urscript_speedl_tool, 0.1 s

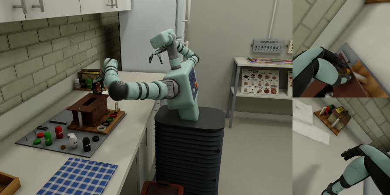R 75 447 1845, 0 100 0, -95 0 30, 81, tips 13 -10 103, 18 89 104, 3 90 105. L -295 499 1304, 0 100 -1, 97 -1 -26, 13, tips 15 -27 104, 20 -52 105, 5 -54 105. Base. Camera 640, 0 38 93, 100 1 0

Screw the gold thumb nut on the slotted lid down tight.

speedl(in_tool([0.000, 0.000, 0.000, 0.00, 0.00, 0.00]), a=5) # right
rq_move(0) # right
set_thumb([0.000, 0.000, 0.000]) # right
set_index([0.000, 0.000, 0.000]) # right
set_middle([0.000, 0.000, 0.000]) # right
speedl(in_tool([0.000, 0.003, -0.010, -0.01, -0.06, 2.06]), a=5) # left
rq_move(255) # left
set_thumb([0.000, 0.000, 0.000]) # left
set_index([0.000, 0.000, 0.000]) # left
set_middle([0.000, 0.000, 0.000]) # left
set_base([0.000, 0.000, 0.00])
